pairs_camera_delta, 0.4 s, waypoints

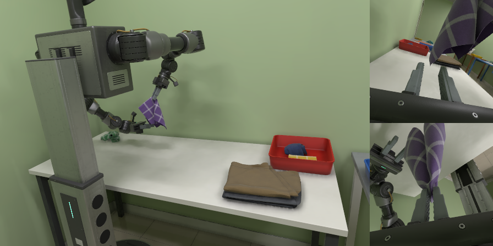R -181 -147 1489, -43 90 -2, 50 22 -84, 9. L -215 19 1600, 86 -4 -50, -48 22 -85, 28. Base. Camera 636, -8 -95 -30

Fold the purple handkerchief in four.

R: position x=+0 y=+0 z=+0 grip=-3 | L: position x=+52 y=-3 z=-24 rotation rx=+1.0 ry=-0.3 rz=-0.9 | base forward=+0 left=+0 turn_left=+0.0
